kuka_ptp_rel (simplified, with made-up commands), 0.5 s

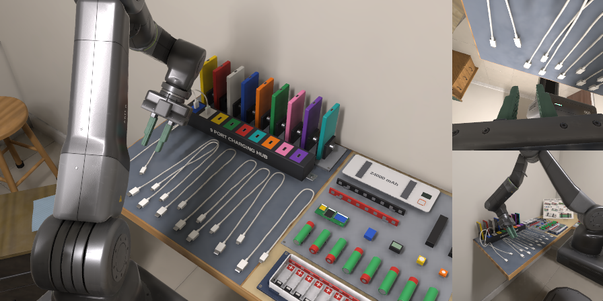R joints -30 52 76 20 88 1, 416 226 112, -66 2 -75, 27 -93 -26, 27. Torso joints 528. Base. Camera -119 -424 836, 58 46 -67, 60 -80 -2

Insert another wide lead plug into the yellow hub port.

PTP_REL {A1 0.37, A2 8.67, A3 2.04, A4 8.83, A5 4.26, A6 18.67}
